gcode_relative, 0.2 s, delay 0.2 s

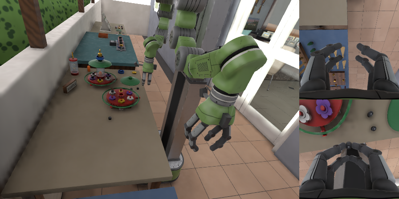R 172 -5 109, 0 0 -100, -14 -99 0, 12, tips 19 -14 146, 18 13 146, -18 6 143, -18 -6 143. L 133 654 269, 0 0 -100, -100 3 0, 36, tips 18 26 146, 18 -26 146, -18 -26 146, -18 26 146. Base. Camera 390 944 611, -22 -81 -54, -97 18 13

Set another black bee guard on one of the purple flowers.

T1 G91 G1 X28.7 Y15.7 Z1.3 A0.0 B0.0 C0.0 S0.0
T2 G91 G1 X-0.1 Y0.4 Z-0.2 A0.0 B0.0 C0.0 S36.1
